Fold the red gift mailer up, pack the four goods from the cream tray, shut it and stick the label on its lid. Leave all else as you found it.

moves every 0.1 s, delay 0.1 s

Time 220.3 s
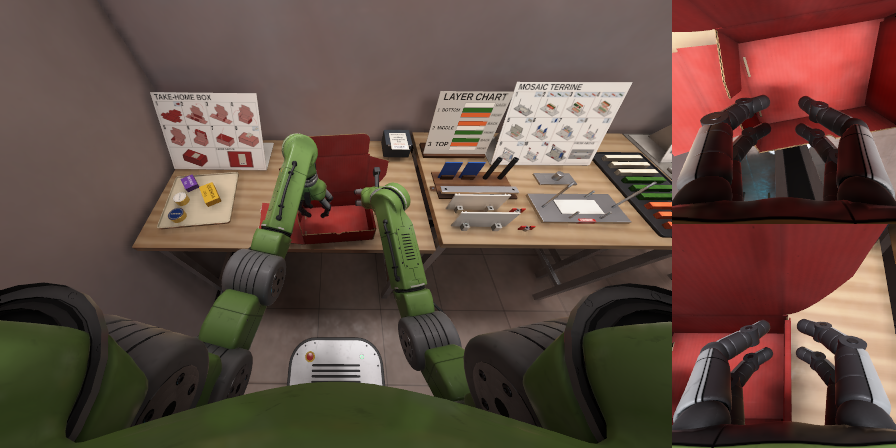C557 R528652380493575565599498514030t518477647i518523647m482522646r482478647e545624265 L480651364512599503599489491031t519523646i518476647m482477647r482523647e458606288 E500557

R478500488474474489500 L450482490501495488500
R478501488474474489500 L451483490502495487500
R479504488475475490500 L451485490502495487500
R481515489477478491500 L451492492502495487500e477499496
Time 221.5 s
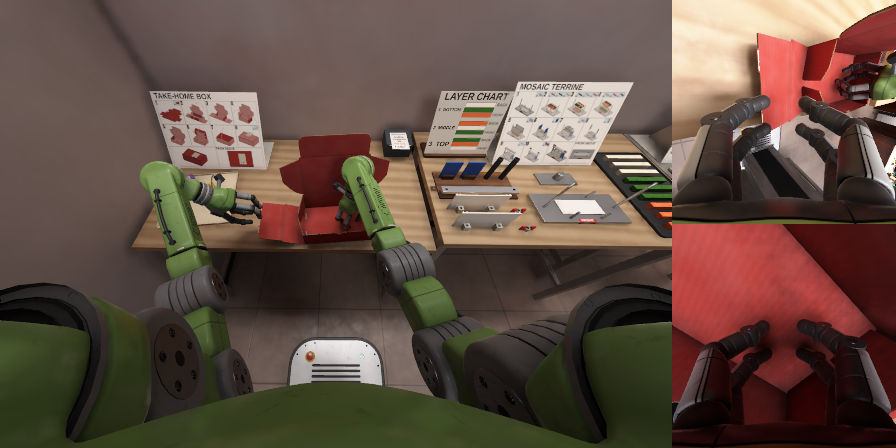C557 R513675369496600500569503572029t518477647i518522646m482521646r482477647e536611295 L432649357556581517581442505031t519523646i518477647m482477647r482523647e433607279 E500557

Ri500502500
Rm500503502
Ri500503500m500504502
Ri500503501 L501502500
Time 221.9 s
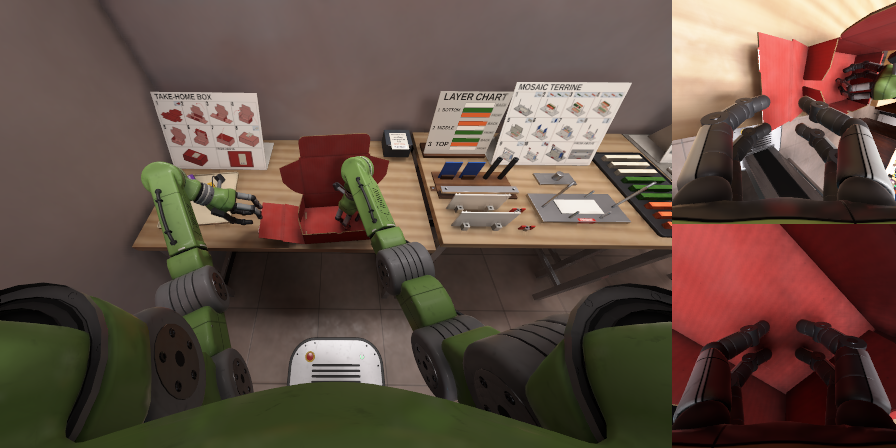C557 R513675370496600500569502572029t518477647i518522646m482521645r482477646e535611296 L432649358556581517582443505031t519523646i518477647m482477647r482523647e433607280 E500557

Rm500505503r500501501 L500513500
L499524501499500499500
Ri500503501m500505503 L497528501499500498500
Rm500506503 L498527500
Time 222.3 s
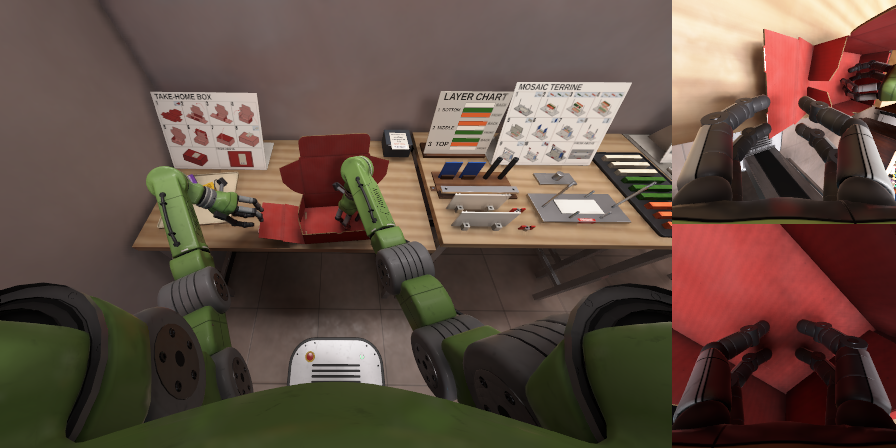C557 R513675370496600500569502572029t518477647i518522646m482521645r482477646e535611296 L432654358557581516581442506031t519523646i518477647m482477647r482523647e432609281 E500557

Ri500503501 L504523500
Rm500507504 L512516501
Ri500503502 L519508504
Rm500508504 L523499507500499502500
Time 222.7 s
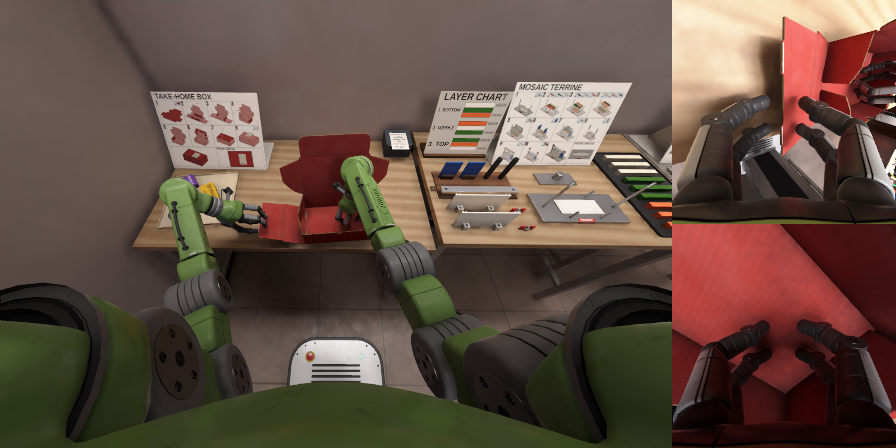C557 R513675370497600500569502572029t518477647i518522646m482521645r482477646e536611296 L433664359558580516581441506031t519523646i518477647m482477647r482523647e433613280 E500557

Ri500503502 L521483512500499505500
Rm500509504 L519470518500500508500
Ri500504501 L522468520501499511500
Rm500510504 L528471519503498512500i500502499
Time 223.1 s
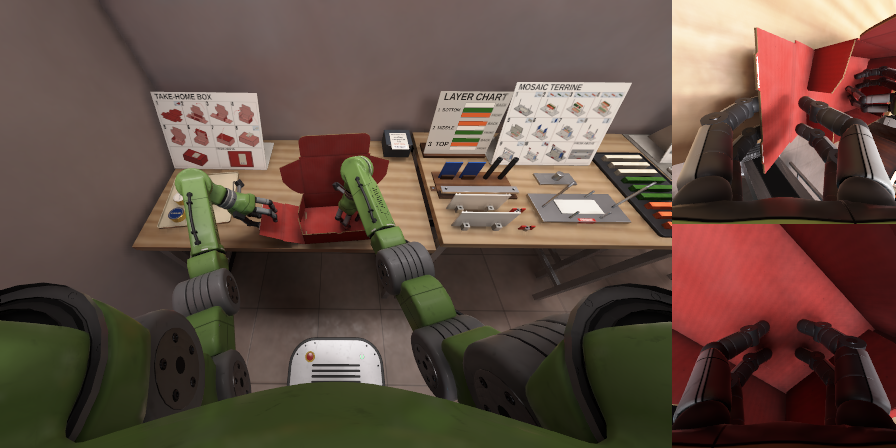C557 R513675371497600500569502572030t518477647i518522647m482521646r482477647e535611296 L442658364552584516584447506032t519523646i518476647m482477647r482523647e437611282 E500557

L534475512504498512500m500501500e519498497
Rm500511504 L539478505504498511500e520500493
L541483498502499509500e519499492
Rm500512504 L542488494501499506500i500502500e517498492
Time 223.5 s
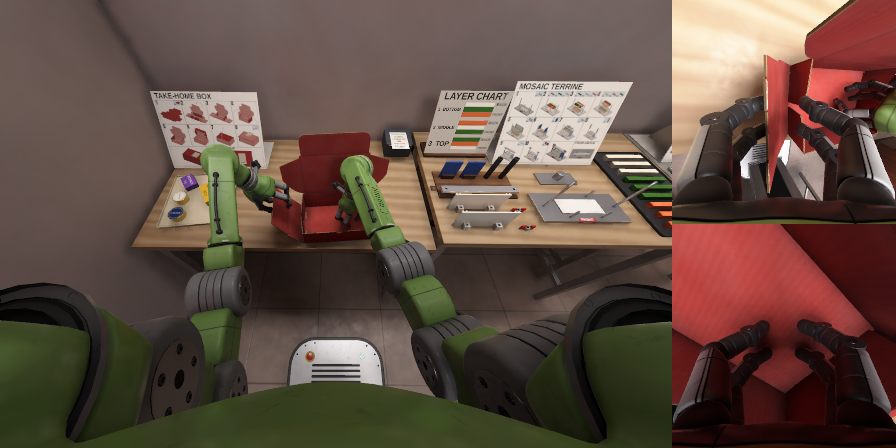C557 R513675370497600500570502572030t518477647i518523647m482521646r482477647e535610296 L455647369535591522593463507030t519523646i518477647m482477647r482523647e445608281 E500557

L542492492500500504500i500501500e516499492
L542495490500500503500e514500493
Rm500513503 L539499488i500499500e511502491
L535504488500500498500e508504490
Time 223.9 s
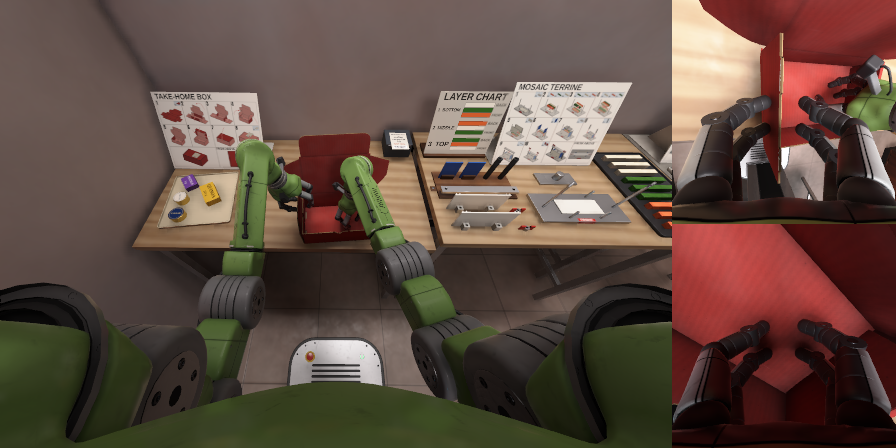C557 R513675371497600500570502572030t518477647i518523647m482521646r482477647e535611296 L473643366527593524595470507029t519523646i518478646m482476647r482523647e452608278 E500557

Ri500503500m500514503e502504498 L529515493500501495500m500503499e505509493
L523526499500501494500
L513534501500500495500m500506498
Rm500514504r500499500 L505534501500500496500m500505499
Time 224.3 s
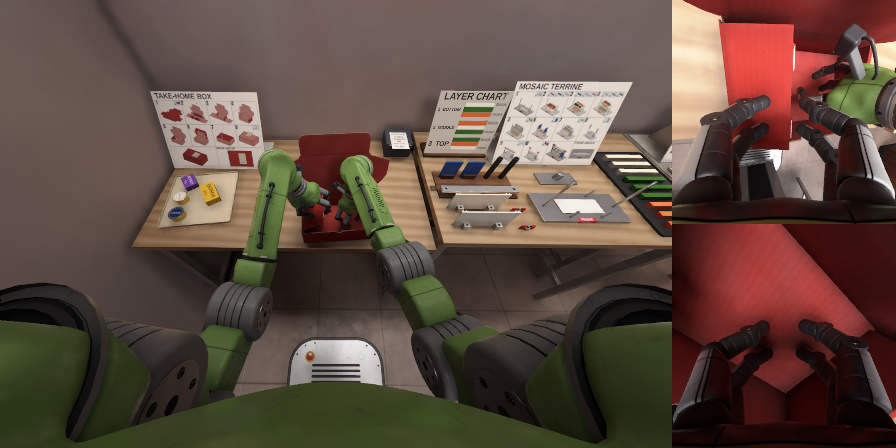C557 R512675371497600501570502572031t518477647i518524647m482522646r482478647e535610297 L486648363532592524594466507030t519523646i518477646m482475647r482523647e455611275 E500557

L501523501
Ri500501501r500498501 L499505501m500500501
L494481502502499502500m500498501
Rm500515505 L486462503503498503500m500496502
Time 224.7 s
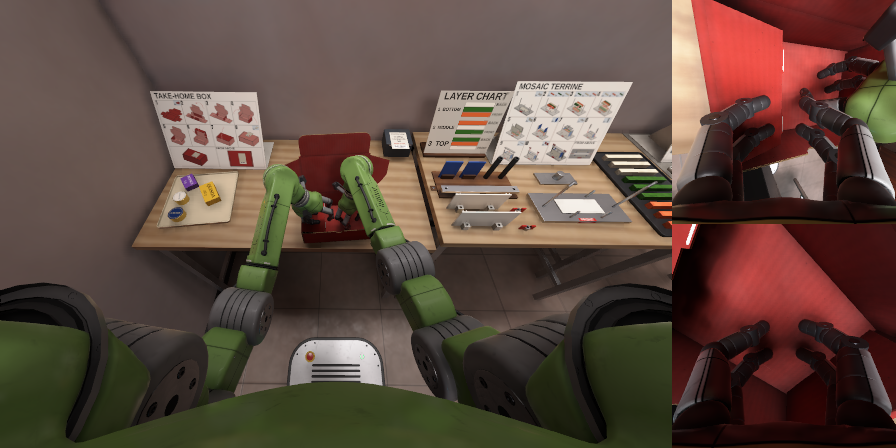C557 R512675370497600500570502572031t518477647i518524646m482522646r482478646e535610296 L487657363535591523593463507030t519523646i518477646m482481645r482523647e454615274 E500557

L475458507503498503500m500496502
Rm500516505 L464463512503499503500m500496501
R501510498499500501500 L456470515503499503500m500497501
Ri500501500m500517504r500498500 L451476514503499503500
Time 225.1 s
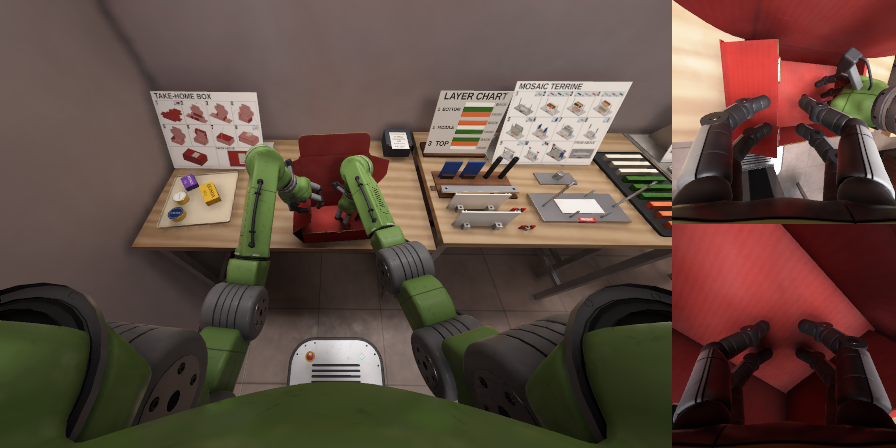C557 R512675371497600501570502572031t518477647i518524647m482521646r482478647e535610297 L476641366530591529594467507030t519523646i518477646m482478647r482523647e452609275 E500557

L447485511503499501500m500500499
Ri500501500 L445494508503499500500m500501499
Rm500518504 L444499506503499500500
L445502506502499500500
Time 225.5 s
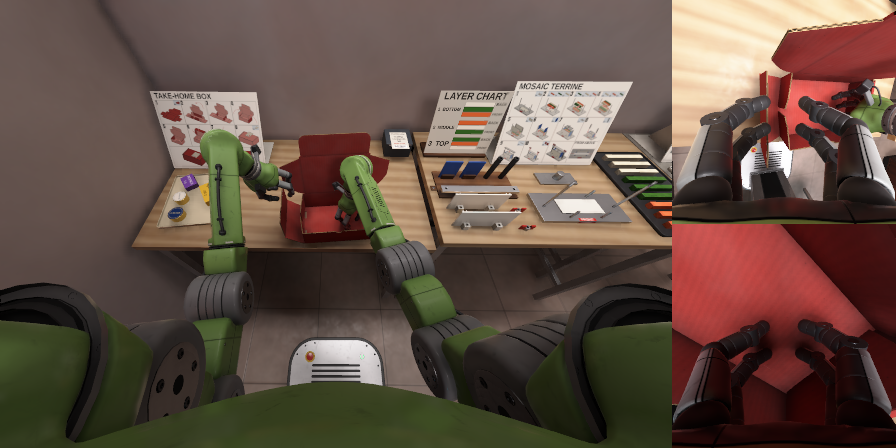C557 R512675370497600500570502572031t518477647i518523647m482521646r482477647e535610296 L454634370529590533594467507030t519523646i518477646m482477647r482523647e446605279 E500557

Rm500519504 L451511505501499499500
Ri500500501 L461521505
L480533503499500499500
Rm500519504 L496538502498500499500
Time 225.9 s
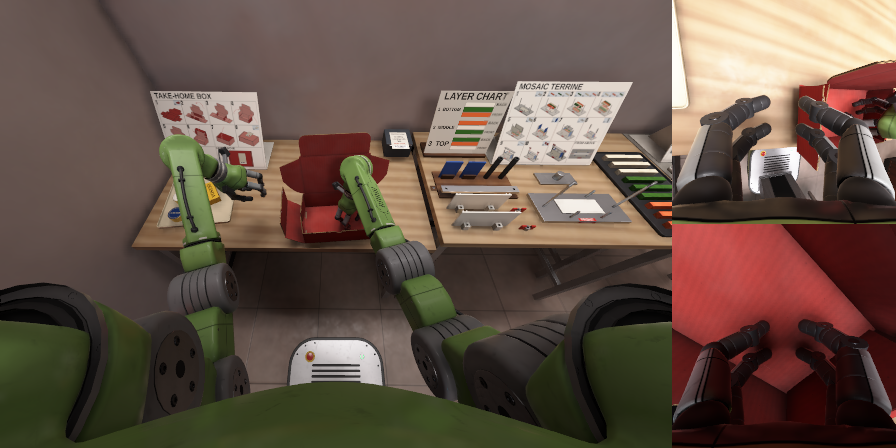C557 R513675370497600500570502572031t518477647i518524647m482522646r482477647e535610296 L432639373530589535594465507030t519523646i518477646m482477646r482523647e438605282 E500557

Ri500499500m500520504 L503525501
L503508500500500500500
L502501500
Le500510500
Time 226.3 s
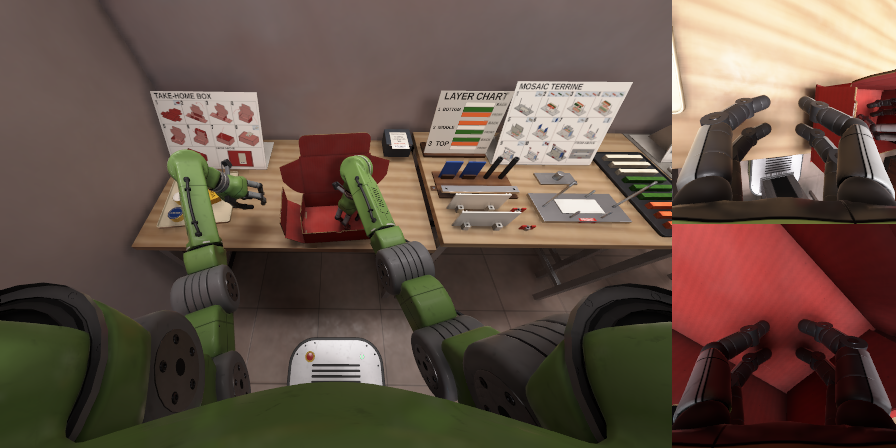C557 R512675370497600501570502572031t518477647i518524647m482522646r482476647e535610296 L431649373532589533593464507030t519523646i518477646m482477646r482523647e437609282 E500557

Rm500521505
hold
L504501500t500503500i500497500m500497500r500503499
Ri500499500m500522504r500500501 L519502503t500508500i500492500m500492500r500508499
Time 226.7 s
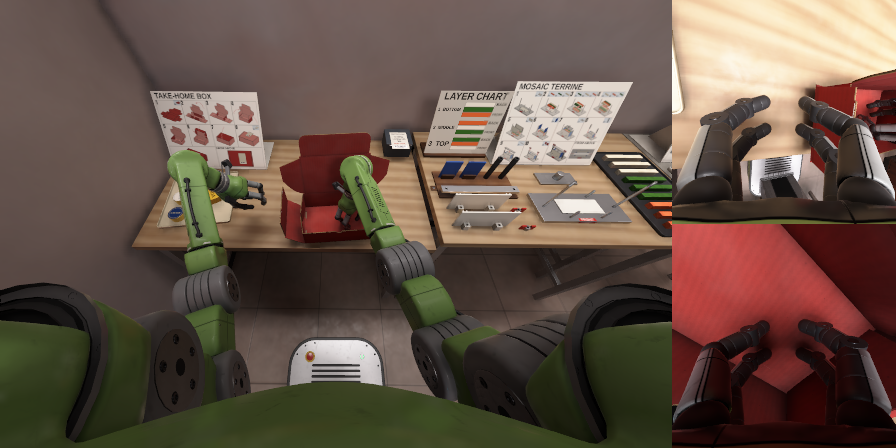C557 R513675370497600500570502572031t518477647i518524647m482522646r482476647e535610296 L431649373532589534593464507030t519523646i518477646m482477646r482523647e438610282 E500557

Rr500501500 L535503506501501501500
Ri500499500 L540500505503500505500r500506500
Rm500522504 L537496503504499508500
Ri500499500 L535493502505498510500
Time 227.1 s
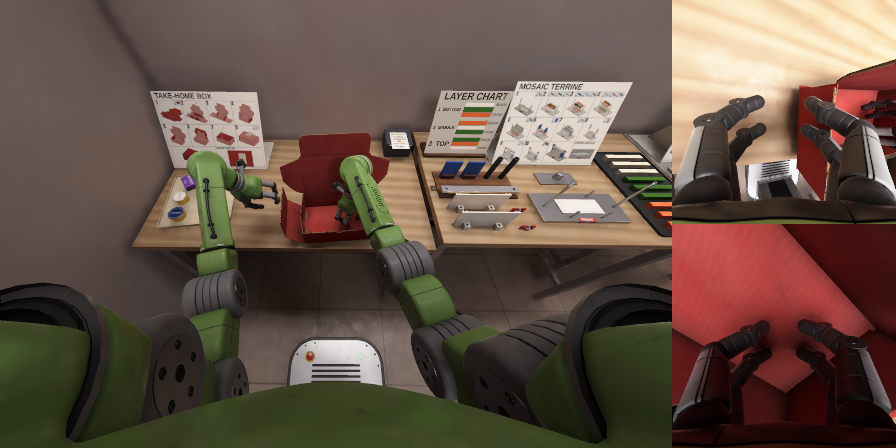C557 R513675370497600500570502571030t518477647i518523647m482522646r482477647e535610296 L443650375529589535594467506045t519531647i518470647m482470647r482529646e443612280 E500557

L535493502507498511500
L535496501509498510500r500502500
L534500501510498510500
L532505501515498511500
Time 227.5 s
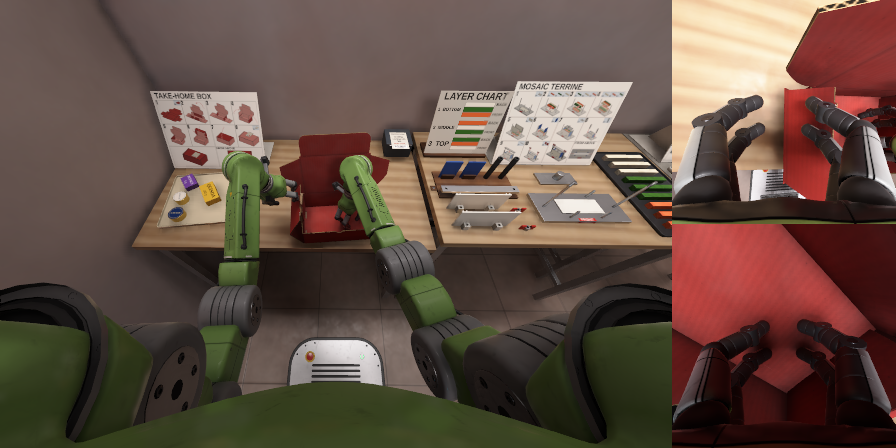C557 R512675370497600500570502572030t518477647i518523647m482522646r482477647e535610297 L457647376514588545598481507046t519531647i518469647m482469646r482530646e450615274 E500557

Rm500523504 L529509501519498511500r500502501
Ri500501500 L520515501518499510500
L511521502515499509500
L504524502509500506500
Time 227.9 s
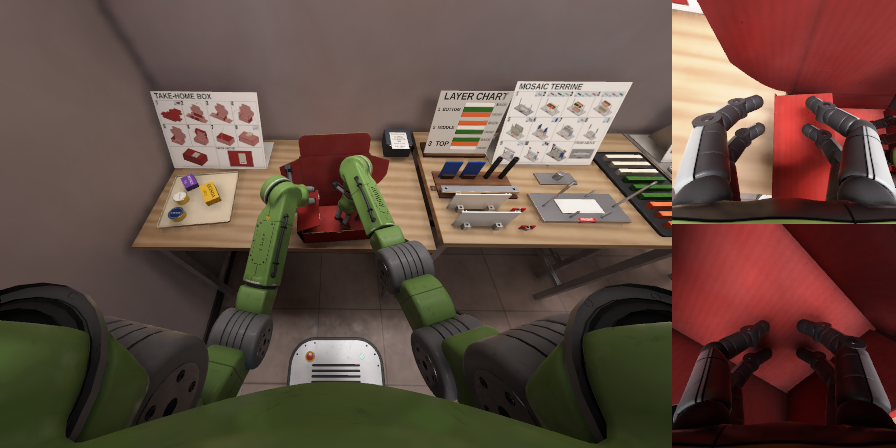C557 R512675371497600500570502572029t518477647i518522647m482523646r482477647e535610297 L468650377499576565600496507046t519531647i518469647m482469646r482531647e454622264 E500557

Rm500523504 L501525501
L499529501
L498533501
L498531502r500503502
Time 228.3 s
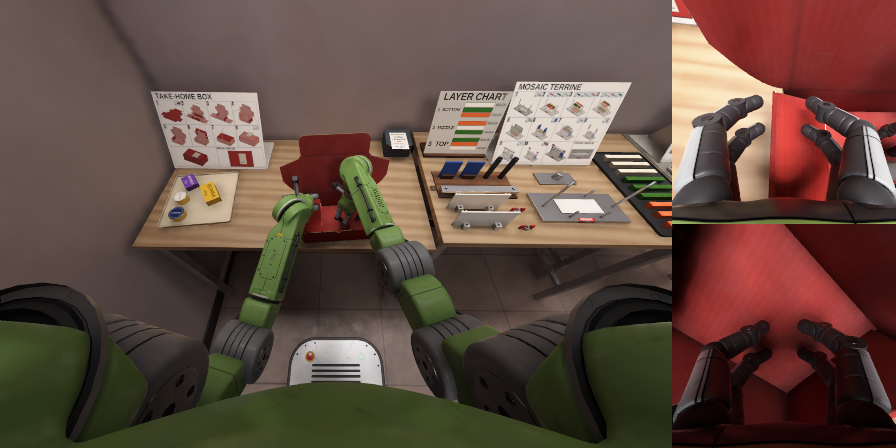C557 R512675371497600501570502572030t518477647i518523647m482524646r482477647e535610297 L470657378496569572600499506046t519531647i518469647m482469646r482530646e453626260 E500557

L499520504
L499516503501500501500r500498500
L499513503
L500508502r500496500
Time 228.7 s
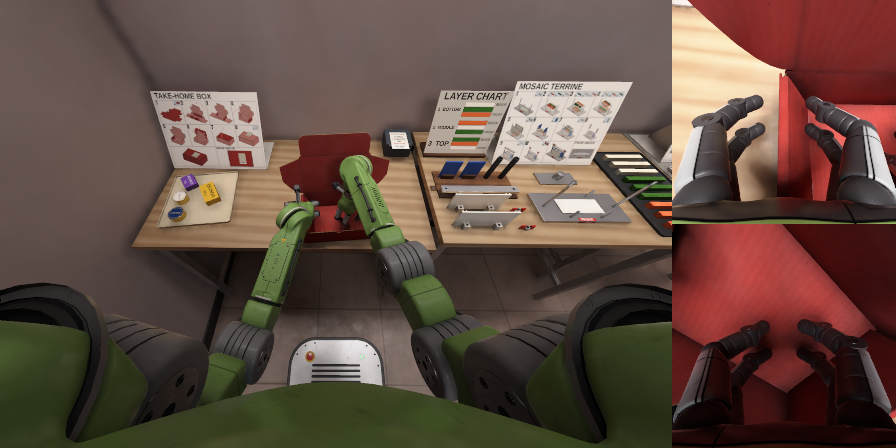C557 R512675370497600500570502572030t518477647i518523647m482523646r482477647e535610297 L469667378495570571600500506046t519531647i518469647m482469646r482534647e453628259 E500557

hold
Lr500496499
Lr500496499
L500501501t500497500i500503500m500503500r500497499
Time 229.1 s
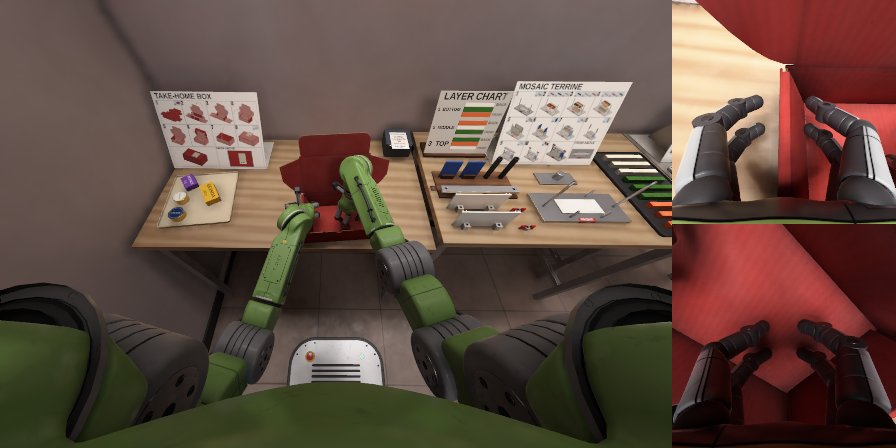C557 R512675370497600500570502572030t518477647i518523647m482523646r482477647e535610297 L469669378495570572600500506046t519531647i518469647m482469646r482533647e453629259 E500557

Lt500492500i500508500m500508500r500499499
Rm500523505 Lt500497499i500505499m500505499r500494499
Lt500489497i500518495m500518495r500479495
Lt500480492i500531487m500531487r500463486
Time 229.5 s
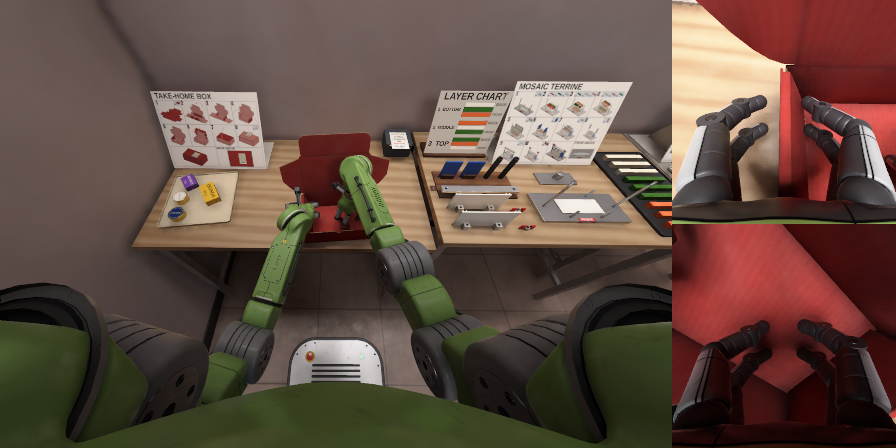C557 R512675370497600500570502572030t518477647i518523647m482523646r482477647e535610297 L469669378495570572600500506035t519526646i518474646m482474646r482532647e453629259 E500557

Lt500473487i500538479m500538479r500455477
Lt500481491i500526486m500526486r500463481
Rm500524504 Lt500485495i500520491m500519492r500478492
Rm500525504 L501499500501500500500t500492499i500511498m500510498r500487498
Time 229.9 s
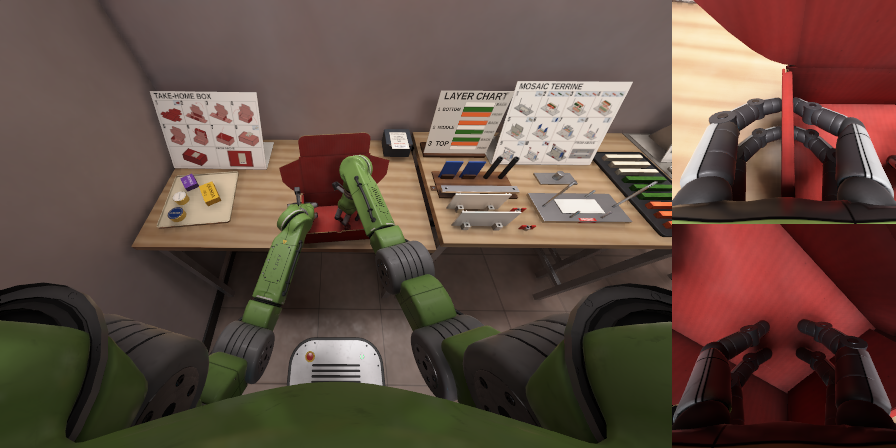C557 R512675370497600500570502572030t518477647i518523647m482522647r482477647e535610296 L469669378495570571600500507004t519512641i518492640m482493639r482512641e453629259 E500557

Lt500498501i500503501m500502501r500496501
L501500501500500500500t500502502i500498502m500497502r500502502
Lt500503501i500496501m500495502r500505501
Lt500504501i500495502m500494502r500506502
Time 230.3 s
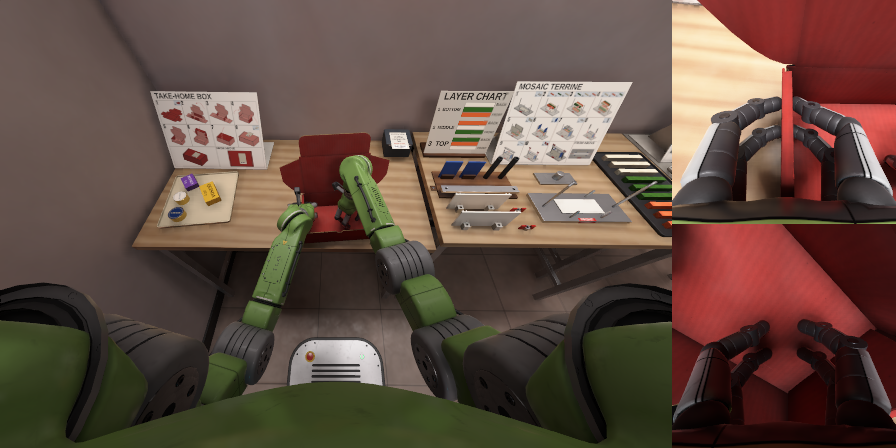C557 R512675371497600500570502572030t518477647i518523647m482523647r482477647e535610297 L469669378495569572600500507006t519513644i518491643m482491642r482513644e453629259 E500557

Lt500500501i500498502m500497502r500502502
Lt500506502i500491503m500491503r500505502
hold
Lr500503500
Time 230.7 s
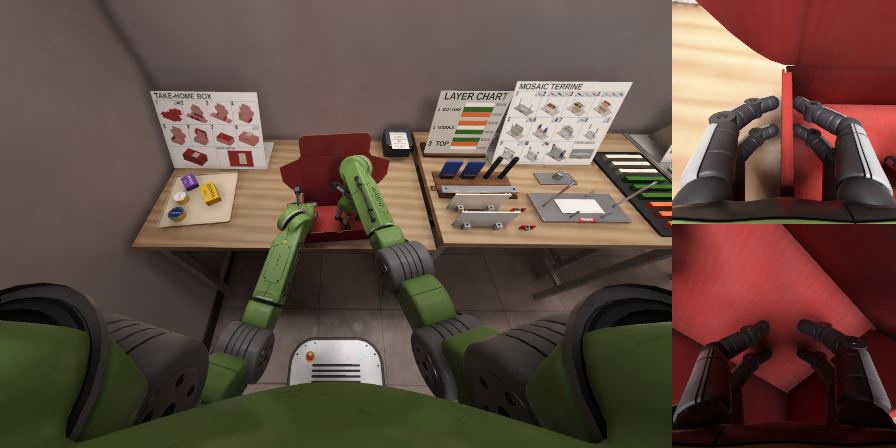C557 R512675370497600500570502572030t518477647i518523647m482523647r482477647e535610297 L469669378495569572600500507014t519516646i518486645m482485645r482518647e453629259 E500557

hold
hold
L501501500
hold
L501501501
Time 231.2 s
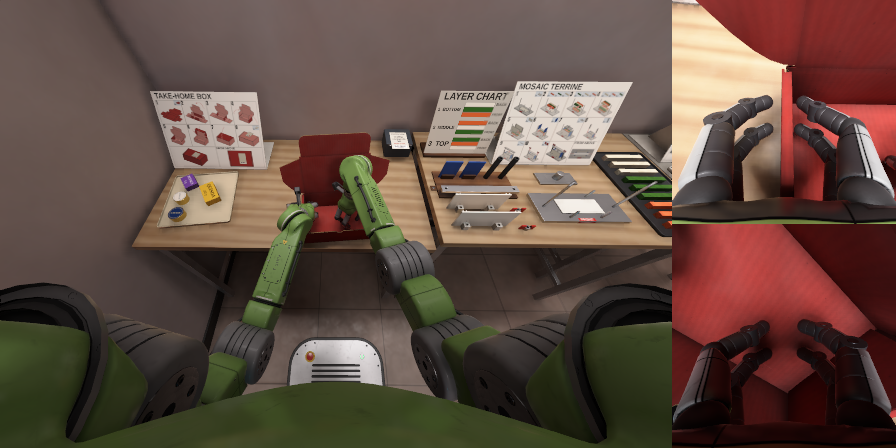C557 R512675370497600500570502572030t518477647i518523647m482523647r482477647e535610297 L469669378495569572600500507025t519521647i518480647m482479647r482521647e453629259 E500557

hold
Rm500523504
hold
Lt500495500i500505500m500505500r500495500
hold
Lt500495500i500505500m500505500r500495500
Lt500495500i500505500m500505500r500495500
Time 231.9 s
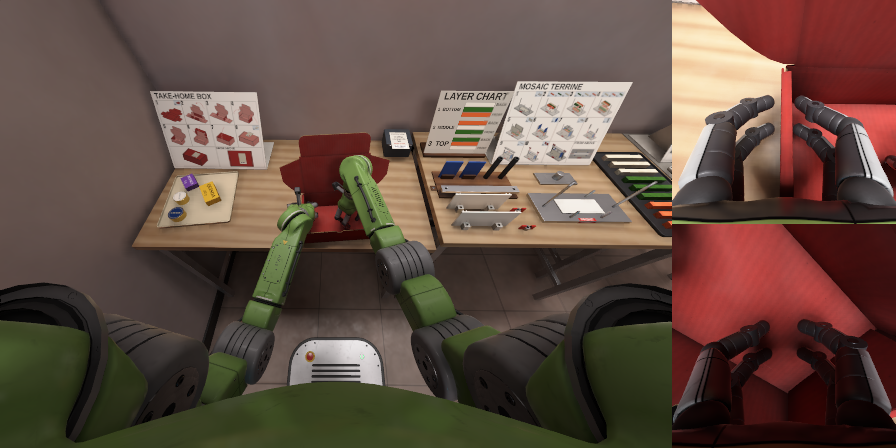C557 R512675370497600500570502572030t518477647i518523647m482523647r482477647e535610297 L469669378495569572600500507019t519518647i518482647m482482647r482518647e453629259 E500557

Lt500495500i500505500m500505500r500495500
Lt500495500i500505500m500505500r500495500
Lt500499500i500505500m500505500r500499500
Lt500501500i500505500m500505500
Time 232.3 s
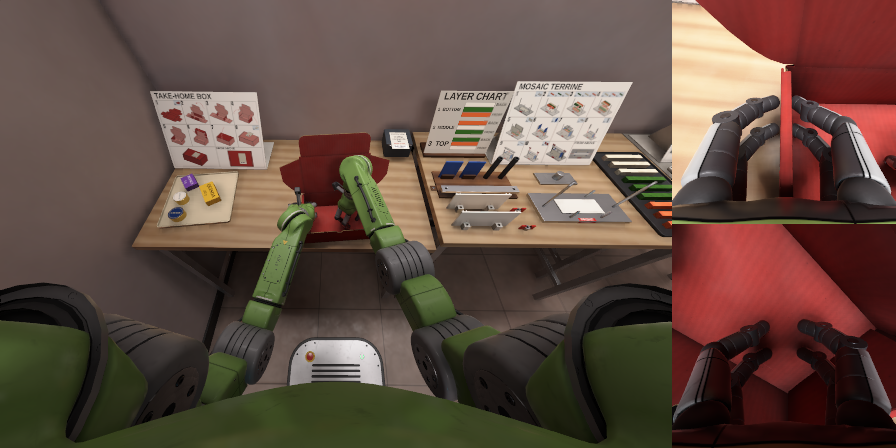C557 R512675370497600500570502572030t518477647i518523647m482523647r482477647e535610297 L469669378495569572600500507009t519513647i518488647m482487647r482514647e453629259 E500557

Li500501500m500505500
Lt500492497i500509496m500508496r500489496
Lt500479490i500525486m500524486r500472486
Lt500470482i500538473m500537473r500459473
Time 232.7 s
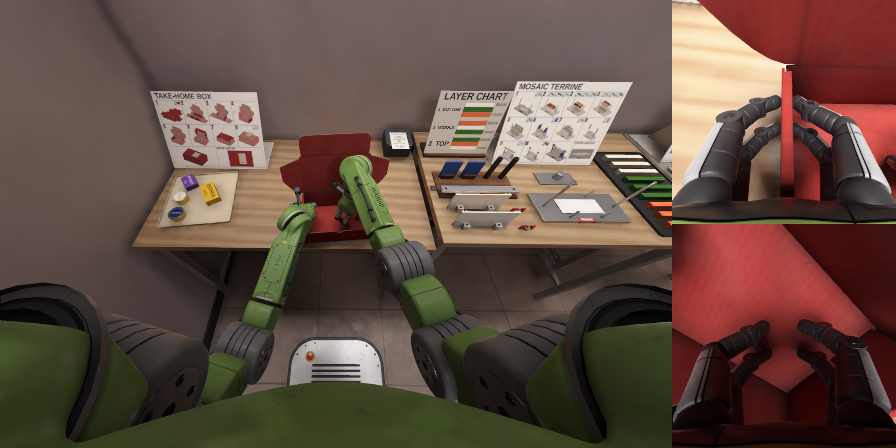C557 R512675371497600500570502572030t518477647i518523647m482523647r482477647e535610297 L469669378495569572600500507007t519513647i518490647m482491647r482514647e453629259 E500557

Lt500469480i500540470m500540470r500458470
L500500500t500470481i500540470
hold
Lr500460471
hold
L500502500
L500505500
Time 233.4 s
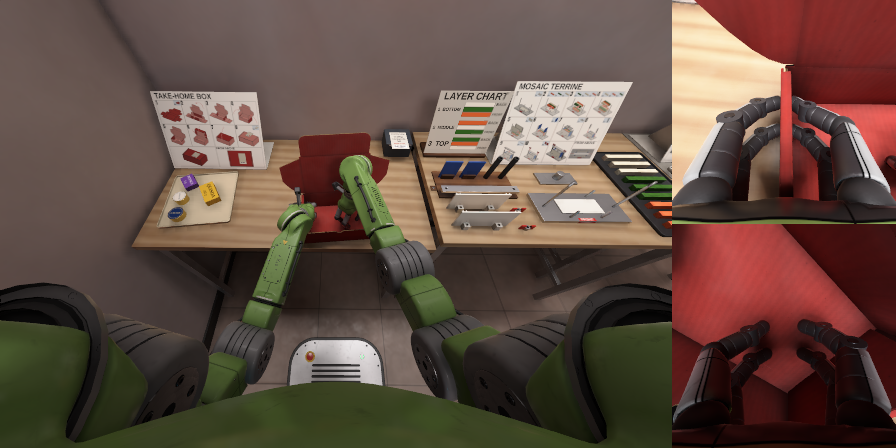C557 R512675370497600500570502571030t518477647i518523647m482523647r482477647e535610296 L469669378495569572600500507003t519510646i518492646m482492646r482510646e453629259 E500557

L500508500
L500512500
L500515500
L500518500
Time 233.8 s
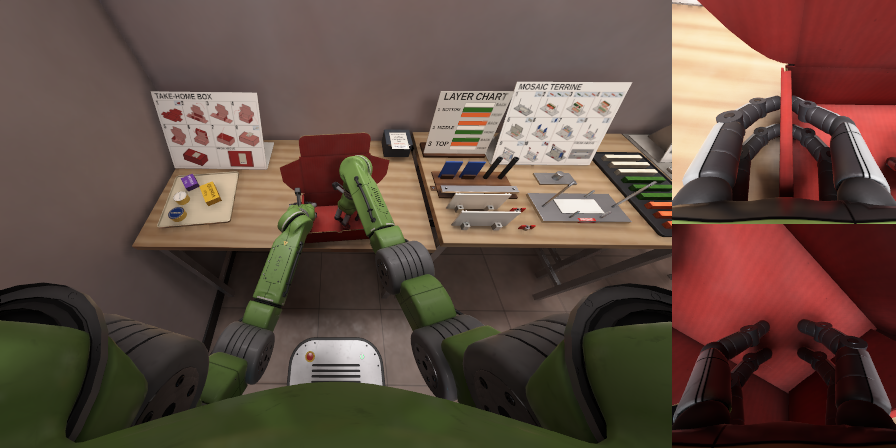C557 R512675371497600501570502572030t518477647i518523647m482524647r482477647e535610297 L469670379495568573600500507002t519510645i518492645m482492645r482510645e453629260 E500557

L500520500
Rm500521503
Rm500520503
hold
Rm500519503
Lt500484492i500523488m500523488r500477489
Rm500518503 Lt500501500i500501500m500501500r500499500
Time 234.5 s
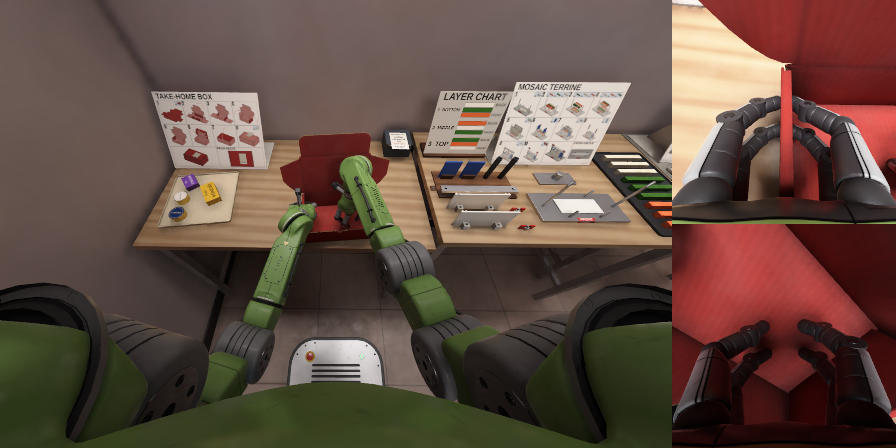C557 R512675371497600501570501572030t518477647i518523647m482525647r482477647e535610298 L469670380495568573600500507002t519510645i518492645m482492645r482510645e453629260 E500557

Li500499500m500499500r500501500
Lt500502500i500499500m500499500r500501500
R503511500m500518504 L499516500t500501500i500499500m500499500r500501500
Rm500518504 Lt500502500i500499500m500499500r500502500
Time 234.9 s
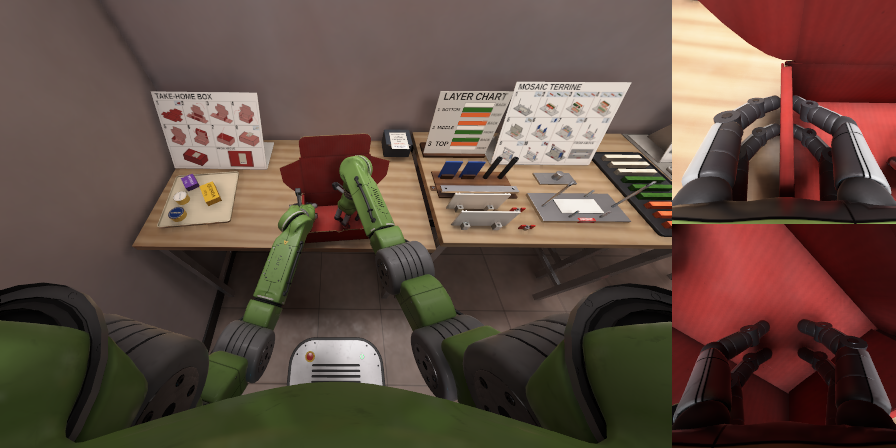C557 R512675371497600501570502572030t518477647i518523647m482524647r482477647e535610297 L469671379496570571600500506007t519512646i518489646m482489646r482512646e453629261 E500557

Rm500518504 Lt500509500i500490500m500490500r500509500
Rm500518504 Lt500512501i500484500m500484500r500515500
Li500487500m500488500r500512500
Rm500517504 Li500493500r500506500
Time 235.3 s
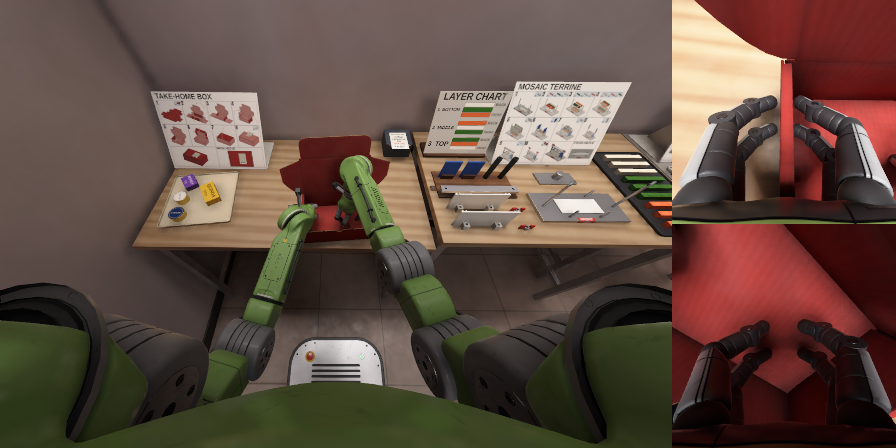C557 R512675371497600501570502572030t518477647i518523647m482524646r482477647e535610297 L469671379496572570600499506022t519520646i518482646m482482646r482519646e454629261 E500557

Li500499500
Lr500499501
hold
hold
hold
hold
hold
Rm500516504
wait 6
L499503501
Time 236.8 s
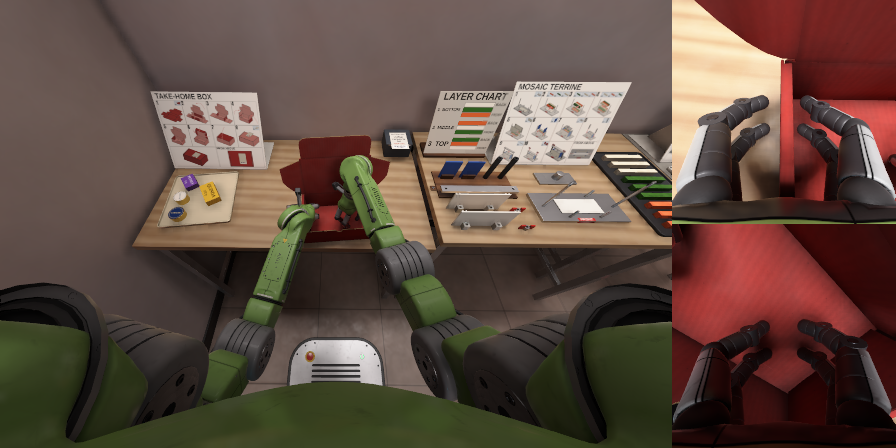C557 R512675371497600501570502572030t518477647i518523647m482524646r482477647e535610297 L469672379496572570600499506034t519525647i518475646m482475646r482525647e453629261 E500557

L499494501505499501500
L501489502511497503500
Rm500517505 L504488501515497504500
L504493500511498502500
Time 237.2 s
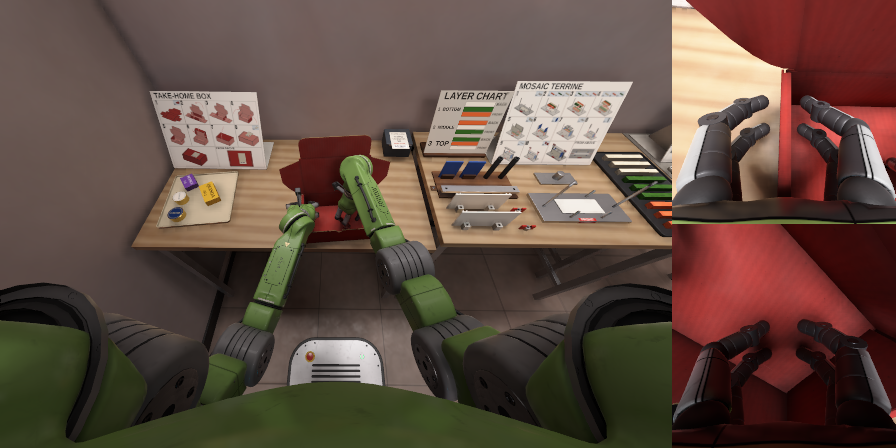C557 R512675370497600500570502572030t518477647i518523647m482522646r482477647e535610296 L469668378492565575600502509034t519525647i518475646m482475646r482525647e453629258 E500557

hold
L500504500
Rm500518504 L500508500500500501500
L500510501
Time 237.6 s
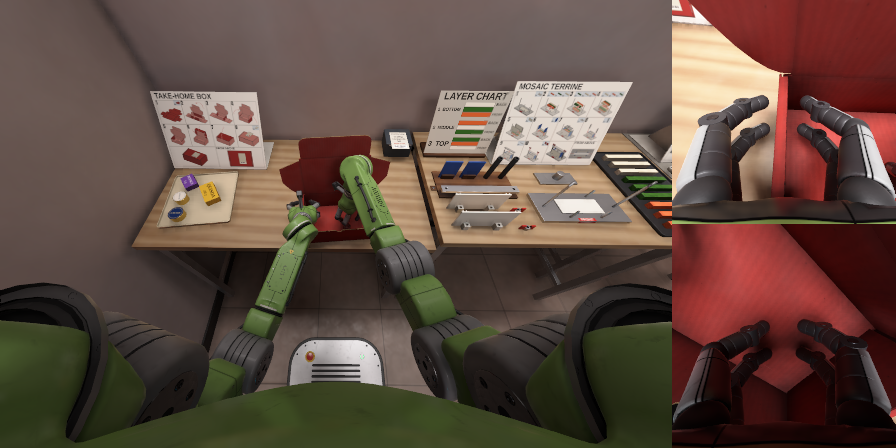C557 R512675371497600500570502572030t518477647i518523647m482522646r482477647e535610297 L470667378491560579599502510034t519525647i518475646m482475646r482525647e453631255 E500557

L500512500
Rm500518504 L500515500
Rm500518504 L500518501
L499520500
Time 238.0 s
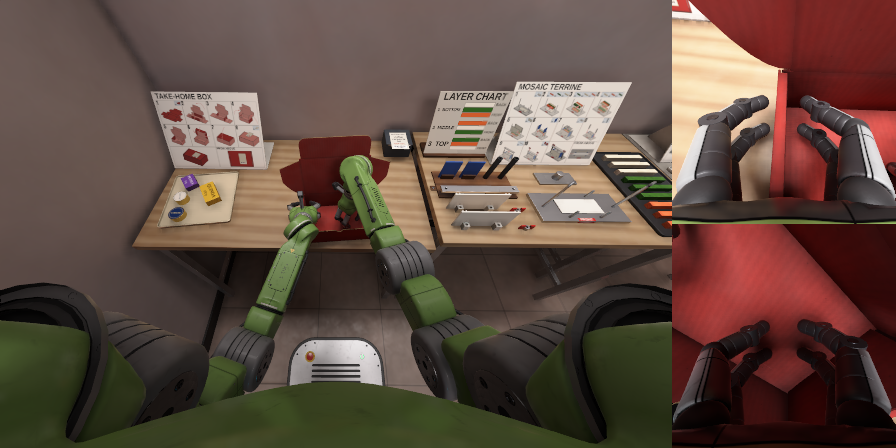C557 R512675371497600501570502572030t518477647i518523647m482523647r482477647e535610297 L470669379491562578599502510034t519525647i518475646m482475646r482525647e453631257 E500557

L498522500
hold
hold
Rm500516504
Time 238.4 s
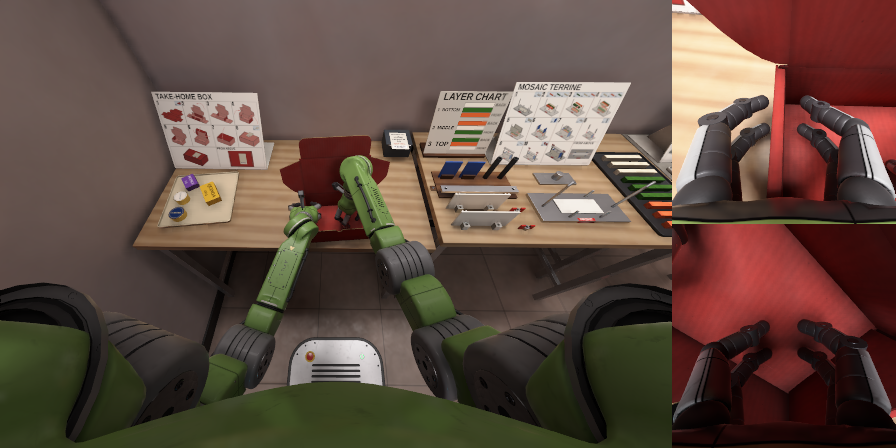C557 R512675371497600501569501572030t518477647i518523647m482524647r482477647e535610298 L471670379492564576600502509034t519525647i518475646m482475646r482525647e453630259 E500557

hold
hold
R502492500 L496506501
R501473500 L495492501506498501500
R500459500m500500499 L496475501504499500500e498502495
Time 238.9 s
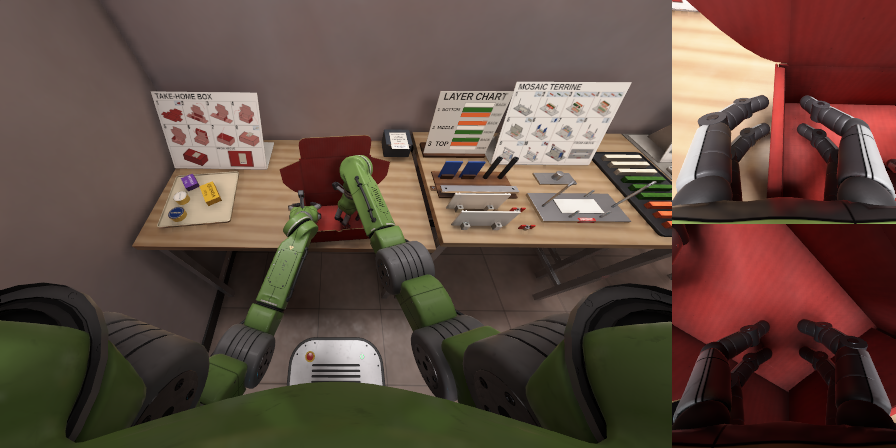C557 R512673370497600500570502572030t518477647i518523647m482533650r482477647e535609297 L470670378492565575600502509034t519525647i518475646m482475646r482525647e453630258 E500557

R500454496m500488497e501484500 L497461498500500499500e500497502
R503453493500501501500m500486496 L496456493494501498500
R508454493499503501500m500490497 L491458489487502498500
R522460494498510501500 L475471479478501498500
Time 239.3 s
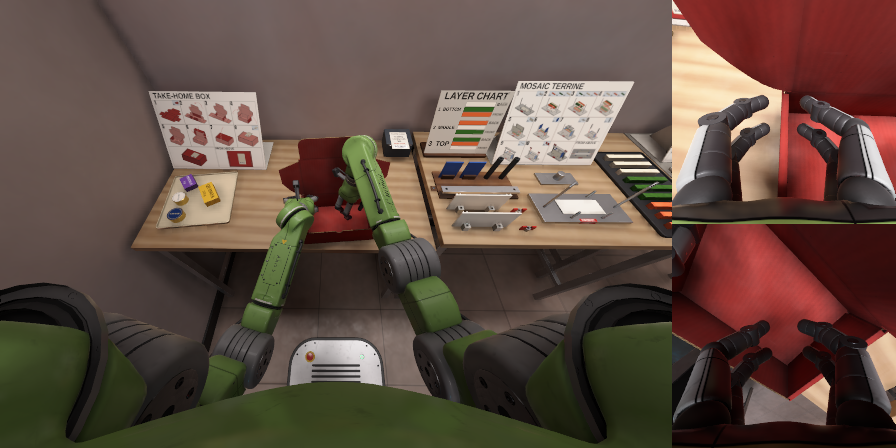C557 R513653368495600500570503571030t518477647i518523647m482527647r482477647e536601294 L468654376493570571600500509034t519525647i518475646m482475646r482525647e453626259 E500557

R537467494497517503500m500497500 L460486470472503498500
R546473492497521504500 L458493469471512502500
R550475491496523504500m500499500 L464494472474523505500
R551476490496524503500e522487495 L472495478478530506500
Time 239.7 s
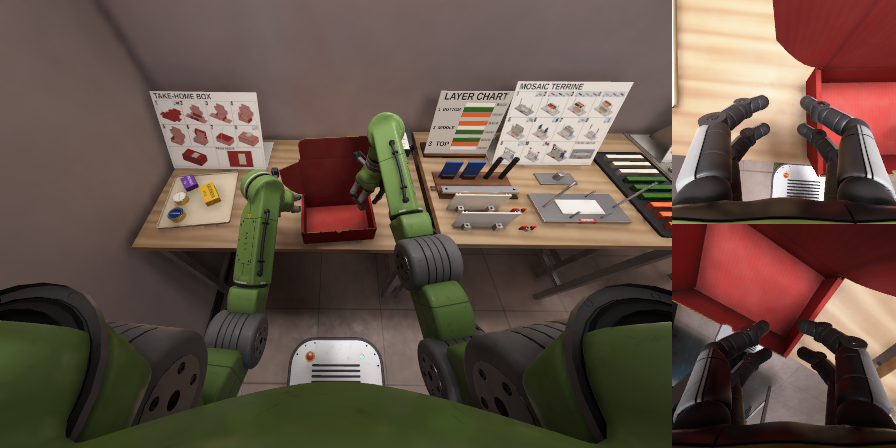C557 R526641366491600499583508555030t518477647i518523647m482523647r482477647e542595291 L454649365498589545600502500034t519525647i518475646m482475646r482525647e451619264 E500557

R552477491496524503500e522493497 L479496482482534507500e493485524
R552480492497522503500 L483497485485536507500
R553482492497520503500e522490499 L485498487486537506500e497495512
R554486492498514502500 L486497488486537506500
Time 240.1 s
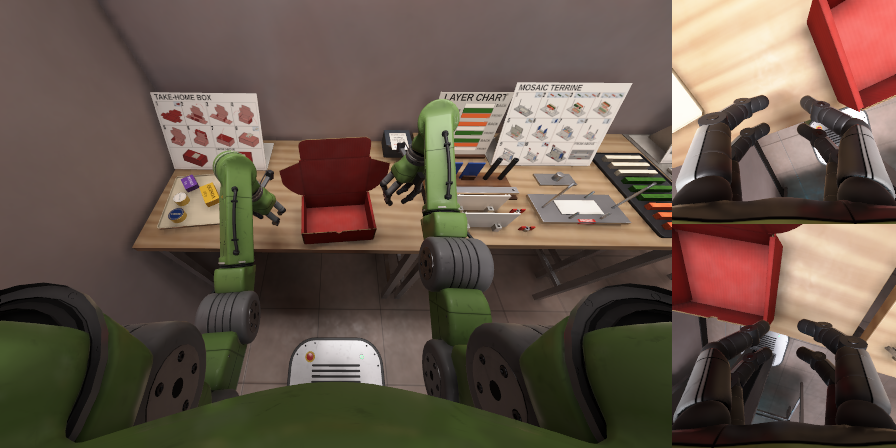C557 R548632362485599499596515522030t518477647i518523647m482523647r482477647e552590289 L444649356504598519588506452034t519525647i518475646m482475646r482525647e448614272 E500557

R555492493499508501500e522496504 L487498488487534506500
R555496493 L492498492492521504500
R555498493
R555499493 L500500499499501500500
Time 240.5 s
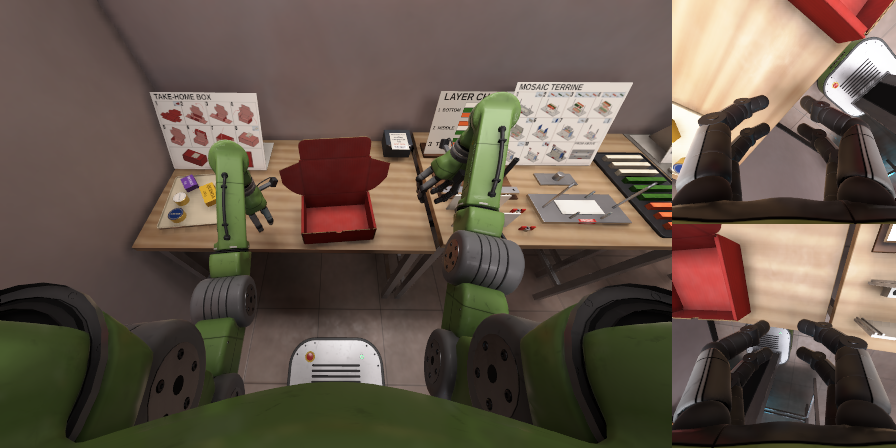C557 R572628360482598499598518508030t518477647i518523647m482523647r482477647e562588289 L439648351500600501557501418034t519525647i518475646m482475646r482525647e447609277 E500557

R554500494
R554500494500500499500
R550500494
R531499496
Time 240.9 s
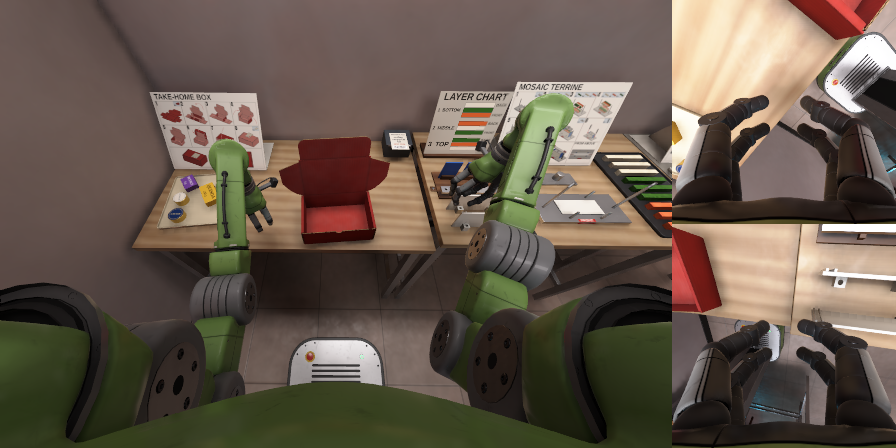C557 R596628357482598498598518508030t518477647i518523647m482523647r482477647e573585292 L439648351500600500556500417034t519525647i518475646m482475646r482525647e446609278 E500557

hold
hold
hold
hold
